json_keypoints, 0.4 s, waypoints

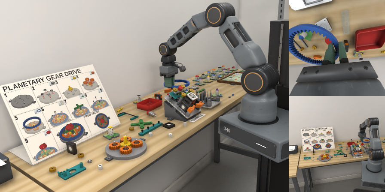R 192 -466 100, -1 0 -100, 93 37 -1, 14. Base. Camera 951 747 482, -43 -86 -29, -88 46 -7
{"arm": {"points": [192.8, -466.1, 220.1, 176.3, -471.8, 100.2, 207.7, -459.5, 100.0]}, "base": [0.0, 0.0, 0.000]}

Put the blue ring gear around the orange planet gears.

{"arm": {"points": [335.6, -416.6, 219.5, 322.9, -421.0, 99.5, 347.4, -411.3, 99.5]}, "base": [-0.1, 0.0, 0.000]}
